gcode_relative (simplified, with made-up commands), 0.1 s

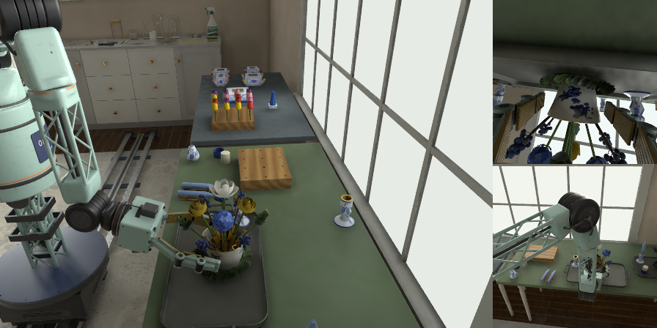R 800 -565 58, 95 -12 -30, 13 99 0, 137. Base. Camera 849 -1296 689, 4 88 -48, 100 -6 -3

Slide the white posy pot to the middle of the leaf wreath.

G91 G1 X0.0 Y0.0 Z0.0 A0.0 B0.0 C0.0 S107.3
